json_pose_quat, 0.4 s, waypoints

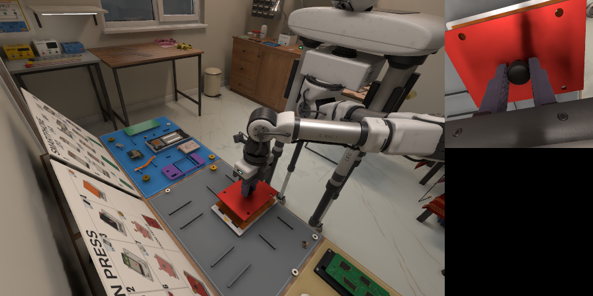R 612 29 86, 0 0 -100, -100 0 0, 25. Base. Camera 975 260 556, -57 -55 -61, -73 68 7
{"arm": {"position": [0.612, 0.029, 0.086], "rotation": [0.000, 0.706, -0.708, -0.001], "gripper": 0.025}, "base": [0.000, 0.000, 0.000]}

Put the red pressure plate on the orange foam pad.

{"arm": {"position": [0.613, 0.029, 0.073], "rotation": [0.001, 0.704, -0.710, -0.001], "gripper": 0.000}}
